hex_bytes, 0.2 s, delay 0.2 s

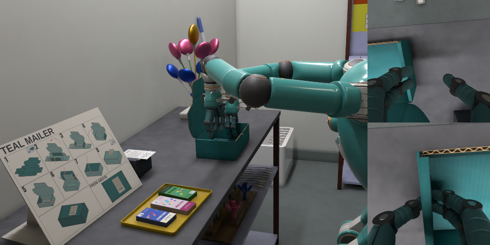R 181 560 1733, 1 100 0, -36 1 -93, 3, tips 0 -10 143, 12 10 144, -12 10 144. L 85 457 1458, 0 100 0, -49 0 -87, 45, tips 0 31 146, 12 -30 147, -12 -30 147. Base. Camera 593, -2 28 96, 100 6 0

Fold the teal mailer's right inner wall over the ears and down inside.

800800800800800800FFE800800800800800800800800800800800800800800800A47800800800800800800800800800835825800
